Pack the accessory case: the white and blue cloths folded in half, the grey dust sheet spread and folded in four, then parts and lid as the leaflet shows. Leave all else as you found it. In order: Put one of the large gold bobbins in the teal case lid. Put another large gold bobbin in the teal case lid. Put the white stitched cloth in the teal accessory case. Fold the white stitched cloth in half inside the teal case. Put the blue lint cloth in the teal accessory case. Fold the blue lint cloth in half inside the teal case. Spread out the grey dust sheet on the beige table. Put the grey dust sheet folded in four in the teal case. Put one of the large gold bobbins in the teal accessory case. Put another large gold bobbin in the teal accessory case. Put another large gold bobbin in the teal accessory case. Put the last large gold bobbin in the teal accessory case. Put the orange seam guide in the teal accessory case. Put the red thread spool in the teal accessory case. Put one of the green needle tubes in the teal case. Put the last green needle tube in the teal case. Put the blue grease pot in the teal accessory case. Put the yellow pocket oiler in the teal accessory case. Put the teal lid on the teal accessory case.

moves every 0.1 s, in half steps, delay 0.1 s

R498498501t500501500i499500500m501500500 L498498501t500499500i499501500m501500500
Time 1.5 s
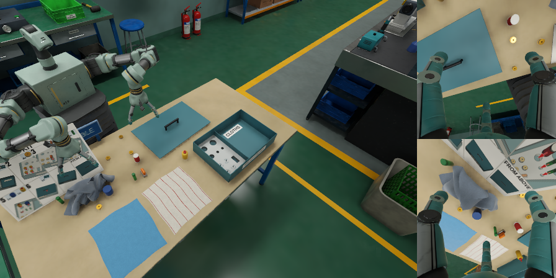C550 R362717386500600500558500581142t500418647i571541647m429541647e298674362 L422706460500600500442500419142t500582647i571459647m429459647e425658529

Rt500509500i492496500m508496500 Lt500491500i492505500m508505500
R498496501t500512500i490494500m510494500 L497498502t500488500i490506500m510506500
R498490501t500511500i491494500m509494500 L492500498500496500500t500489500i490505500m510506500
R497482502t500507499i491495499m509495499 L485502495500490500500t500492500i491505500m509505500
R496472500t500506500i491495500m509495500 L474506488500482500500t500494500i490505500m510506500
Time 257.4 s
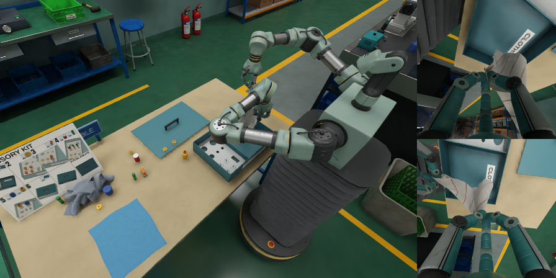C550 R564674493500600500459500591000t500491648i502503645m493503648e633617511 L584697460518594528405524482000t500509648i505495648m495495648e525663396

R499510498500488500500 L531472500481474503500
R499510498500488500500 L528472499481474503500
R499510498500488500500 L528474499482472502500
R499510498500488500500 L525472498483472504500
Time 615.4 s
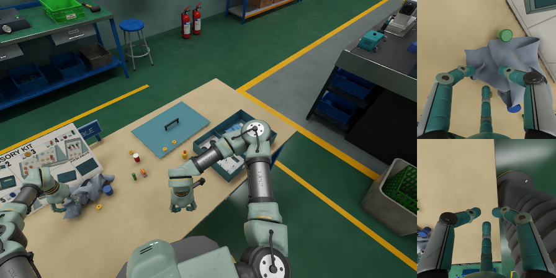C550 R487714337500600501512501401024t500480647i517510646m483510646e549631361 L352750350503600500449501586054t500536647i529482648m471482648e369667285

hold
Li501500500m499500500
Lt500500501
L505496497m500501500
L507496496t500499501i499501500
L507496493501500502500t500499500
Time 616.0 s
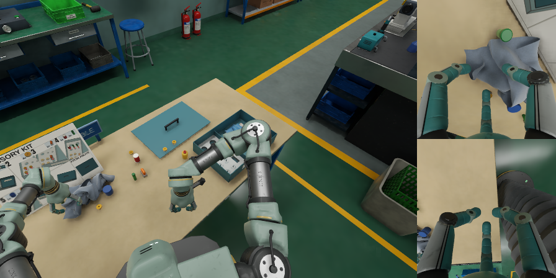C550 R487714337500600501512501401024t500480647i517510646m483510646e549631361 L352750350503600500449501586064t500540647i534479647m466480647e369667285

L509496492
L509496492
L509496492
L508496490499500503500
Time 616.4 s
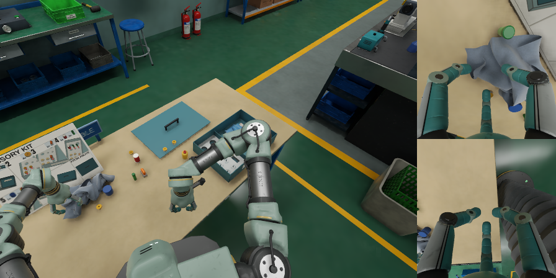C550 R487714336500600501512501401024t500480647i517510646m483510646e549631361 L353750349502600501449500586063t500539647i534480647m466480647e368667284

L508498490
L509498492
L509496492
L509496492
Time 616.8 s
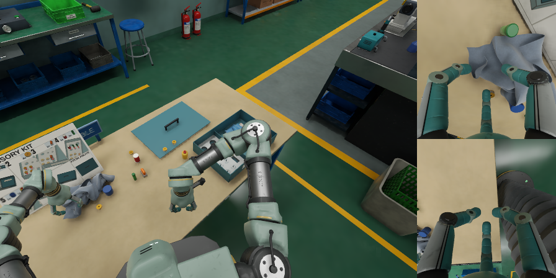C550 R487714337500600501512501401024t500480647i517510646m483510646e549631361 L354750348501600501449500586063t500539647i534480647m466480647e367666282

L509496492
L509498492501500502500
L509502492
L507508493
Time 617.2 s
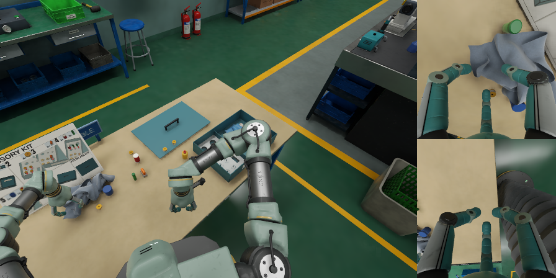C550 R487714337500600501512501401024t500480647i517510646m483510646e549631361 L355750347501600501449500586063t500539647i534480647m466480647e366666281

L507514496
L505524497
L505530497
L503534498
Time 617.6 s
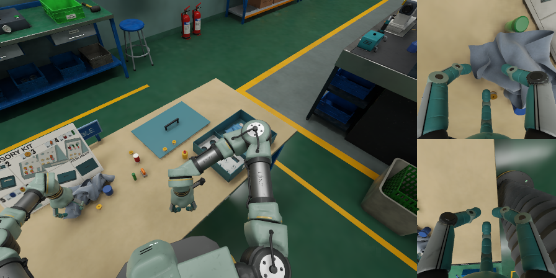C550 R487714336500600501512501401024t500480647i517510646m483510646e549631361 L355753347501600501449500586063t500539647i534480647m466480647e366668281

L503532498
L503530498
L503526498
L503520498
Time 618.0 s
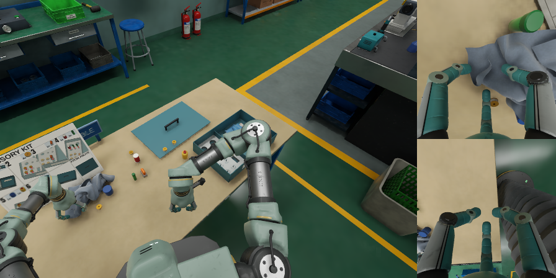C550 R487714337500600501512501401024t500480647i517510646m483510646e549631361 L355759347501600501449500586063t500539647i534480647m466480647e368671282

L503516498
L504510500
hold
hold
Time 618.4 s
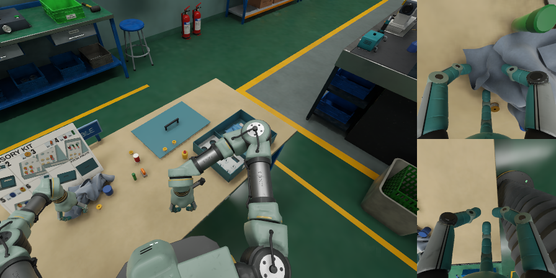C550 R487714336500600501512501401024t500480647i517510646m483510646e549631361 L355762347501600501449499586063t500539647i534480647m466480647e370674283

L503500498
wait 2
Lt500496500i496503500m504503499
L502500496500500500500t500495500m505503499
Lt500495500i496503500m505503500
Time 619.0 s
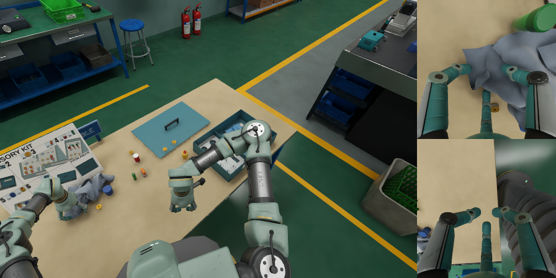C550 R488714336500600501512501401024t500480647i517510646m483510646e549631361 L355763347500600501449499586061t500538647i533481647m466480647e370674283

Lt500495500i496502500m504502500
Lt500495500i496502500m504502500
Lt500495500i496502500m504503500
Lt500495500i496502500m504503500
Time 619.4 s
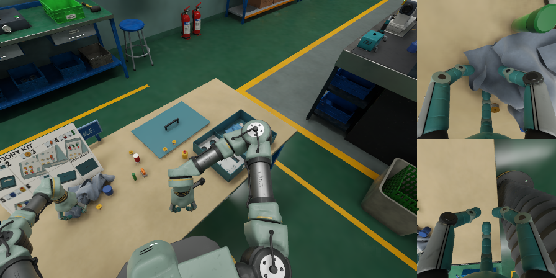C550 R488714336500600501512501401024t500480647i517510646m483510646e549631361 L355763347500600501449500586048t500531647i529484646m472484647e370674283

L503498498t500495500i496502500m504503500
Lt500495500m504502500
Lt500495500i497502500m504502500
Lt500495500i497502500m504502500
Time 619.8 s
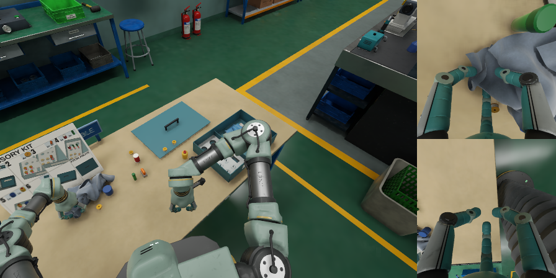C550 R488714337500600501512501401024t500480647i517510646m483510646e549631361 L355763347500600501449499586037t500525647i524486646m477487647e370674283

Lt500495500i497502501m504502500
Lt500495500i497502501m504502500
Lt500495500i496502500m504503500
Lt500495500i496503500m505503500
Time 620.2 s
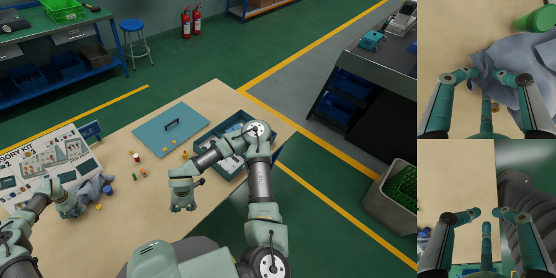C550 R488714336500600501512501401024t500480647i517510646m483510646e549631361 L355763347500600501449499586028t500519647i521488647m481489647e370674283

Lt500495500i496503500m505503500
Lt500495500i496502500m505503500
Lt500495500i496502500m505503500
Lt500495500i496503500m506503500
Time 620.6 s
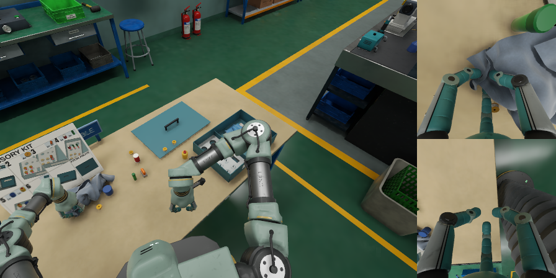C550 R488714337500600501512501401024t500480647i517510646m483510646e549631361 L355763347500600501449499586016t500513647i517490647m486492647e370674283

Lt500495500i496503500m506503499
Lt500494500i495503500m506504499
Lt500497499i495503499m507504498
Lt500499498i495503499m503502498
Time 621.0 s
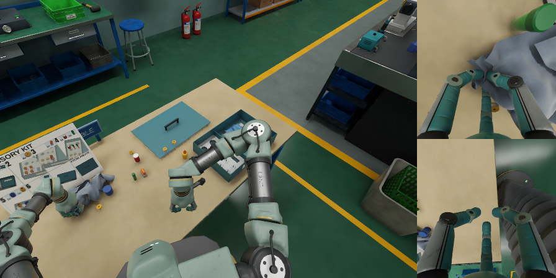C550 R488714336500600501512501401024t500480647i517510646m483510646e549631361 L355762347501600501449499586009t500509648i513492647m489493648e370674283

Lt500499498i495504499
Li495504499
Li499501499m503502498
Lt500488494i486508491m517510490
Lt500477486i474515479m529517478
Lt500471479i467520469m536521467
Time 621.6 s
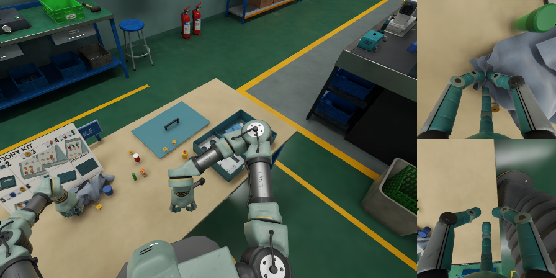C550 R488714337500600501512501401024t500480647i517510646m483510646e549631361 L355763347501600501449499586004t500509647i508494646m491495647e370674283

Lt500472480
Li468520470
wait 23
L502498496
L503494498
L503490498
L506482498
L507476500
L508470502
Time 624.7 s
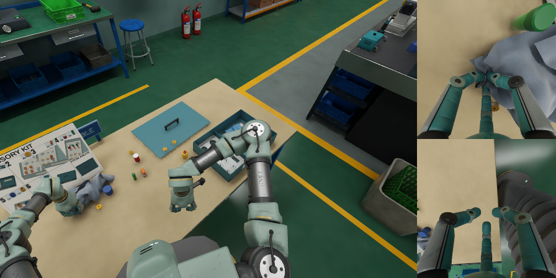C550 R487714337500600501512501401024t500480647i517510646m483510646e549631361 L356762347501600501449500586002t500508646i508494646m492495647e370673283

L509466504
L510462505
L512460507
L511458510
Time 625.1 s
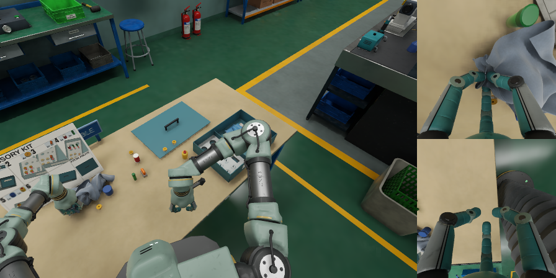C550 R487714336500600501512501401024t500480647i517510646m483510646e549631361 L357757348501600501449499586002t500508646i508494646m492495647e368670282

L512456511
L513456513
L513454513
L513454513
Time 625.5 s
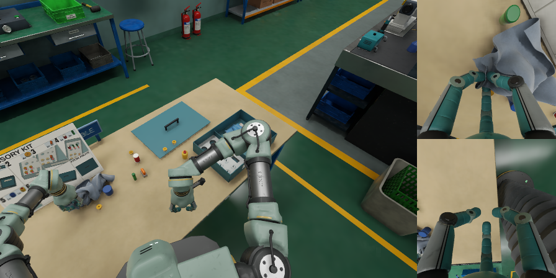C550 R487714337500600501512501401024t500480647i517510646m483510646e549631361 L358750350501600501449499586002t500508646i508494646m492495647e367667283

L513452513
L513452513
L514448515
L512444516
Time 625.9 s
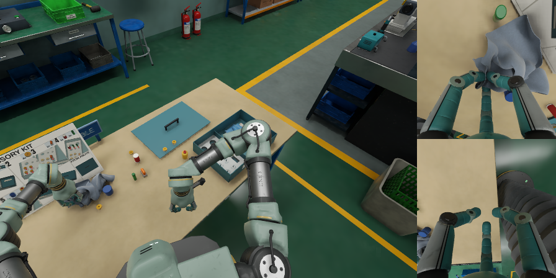C550 R487714337500600501512501401024t500480647i517510646m483510646e549631361 L360743352501600501449499586002t500508646i508494646m492495647e367663284

L512440516
L511438514
L512438516
L512438516
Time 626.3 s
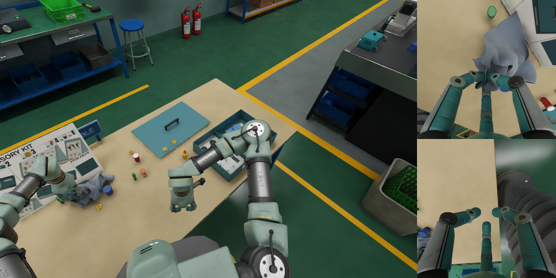C550 R487714337500600501512501401024t500480647i517510646m483510646e549631361 L362734355501600501448499586002t500508646i508494646m492495647e367657286

L512438516
L511436514
L511436514
L510432512
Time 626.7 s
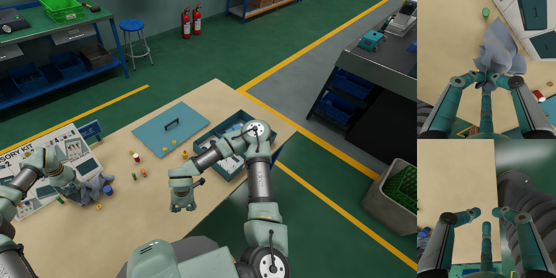C550 R487714337500600501512501401024t500480647i517510646m483510646e549631361 L363724358501600501449499586002t500508646i508494646m492495647e368652288

L508432509
L507428507
L508428505
L508426505
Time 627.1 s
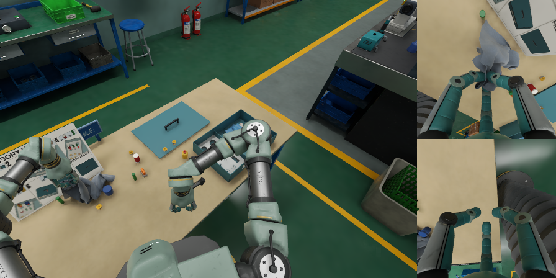C550 R487714337500600501512501401024t500480647i517510646m483510646e549631361 L364713360501600501449499586002t500508646i508494646m492495647e369646289

L508426505
L508426505
L508426505
L507428503
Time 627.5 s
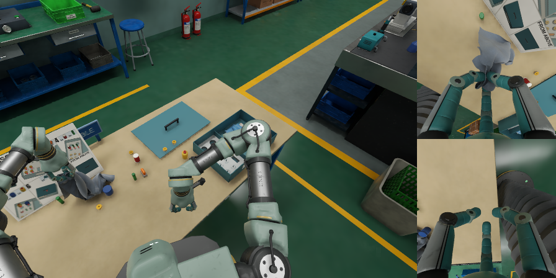C550 R487714337500600501512501401024t500480647i517510646m483510646e549631361 L365702362501600501449499586002t500508646i508494646m492495647e370639290

L505432504
L505440504
L506452501
L506468501
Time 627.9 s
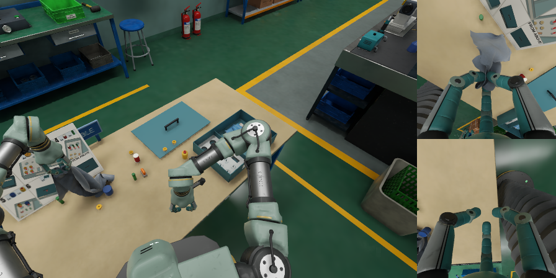C550 R488714337500600501512501401024t500480647i517510646m483510646e549631361 L365691363501600501448500586002t500508646i508494646m492495647e372632291

L503482498
hold
hold
hold
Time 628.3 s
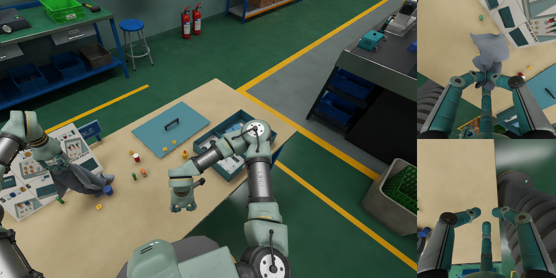C550 R488714337500600501512501401024t500480647i517510646m483510646e549631361 L366687363501600501449500586002t500508646i508494646m492495647e373630292

hold
hold
hold
hold
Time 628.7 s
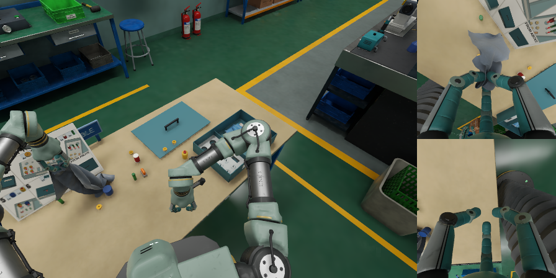C550 R487714337500600501512501401024t500480647i517510646m483510646e549631361 L366687363501600501449500586002t500508646i508494646m492495647e373630292

hold
hold
hold
hold
